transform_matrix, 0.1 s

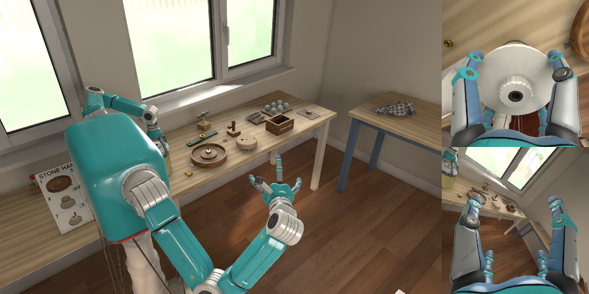R 369 -429 502, 59 80 -11, 80 -60 -7, 126, tips 0 -73 123, 72 0 123, 0 72 123, -72 0 123. L 302 432 185, 1 0 -100, 93 37 1, 126, tips 0 71 123, 71 0 123, 0 -71 123, -71 0 123. Base. Camera -152 -952 1103, 45 71 -55, 83 -55 -4
right matrix: 0.127 0.798 0.589 0.369 0.048 -0.598 0.800 -0.429 0.991 -0.073 -0.114 0.502; gripper: 0.126; thumb: 0.000 -0.073 0.123; index: 0.072 0.000 0.123; middle: 0.000 0.072 0.123; ring: -0.072 0.000 0.123
left matrix: -0.368 0.930 0.006 0.302 0.930 0.368 0.002 0.432 -0.001 0.006 -1.000 0.185; gripper: 0.126; thumb: 0.000 0.071 0.123; index: 0.071 0.000 0.123; middle: 0.000 -0.071 0.123; ring: -0.071 0.000 0.123
base: 0.000 0.000 0.000

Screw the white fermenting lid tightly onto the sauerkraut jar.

right matrix: 0.126 0.798 0.589 0.369 0.048 -0.598 0.800 -0.429 0.991 -0.072 -0.114 0.502
left matrix: -0.361 0.932 0.008 0.302 0.932 0.361 0.003 0.431 0.000 0.009 -1.000 0.189; thumb: 0.000 0.079 0.120; index: 0.078 0.000 0.120; middle: 0.000 -0.078 0.120; ring: -0.078 0.000 0.120
